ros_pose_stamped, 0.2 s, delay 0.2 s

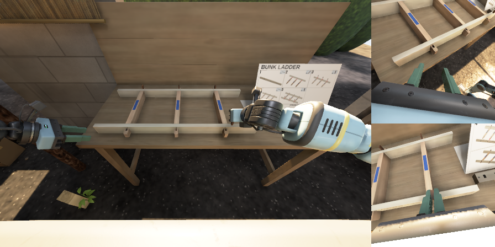R 580 -225 139, 70 0 -71, 0 -100 1, 6. L 476 394 144, 49 -51 -71, -71 -70 1, 46. Base. Head 0 48. Camera 184 0 530, 67 0 -74, 0 -100 0
right_pose: {position: {x: 0.5805, y: -0.2247, z: 0.1392}, orientation: {x: 0.926, y: 0.001, z: 0.378, w: 0.003}}
right_gripper: {position: 0.0064}
left_pose: {position: {x: 0.4764, y: 0.3939, z: 0.1437}, orientation: {x: 0.854, y: -0.355, z: 0.350, w: 0.151}}
left_gripper: {position: 0.0457}
base: {forward: 0.0000, left: 0.0000, turn_left: 0.000}
head: {pan: -0.002, tilt: 0.839}

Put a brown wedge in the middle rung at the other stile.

right_pose: {position: {x: 0.5626, y: -0.1263, z: 0.1367}, orientation: {x: 0.924, y: 0.001, z: 0.383, w: 0.003}}
right_gripper: {position: 0.0003}
left_pose: {position: {x: 0.4761, y: 0.3941, z: 0.1434}, orientation: {x: 0.854, y: -0.355, z: 0.350, w: 0.151}}
base: {forward: 0.0002, left: 0.0000, turn_left: 0.000}
head: {pan: -0.003, tilt: 0.839}
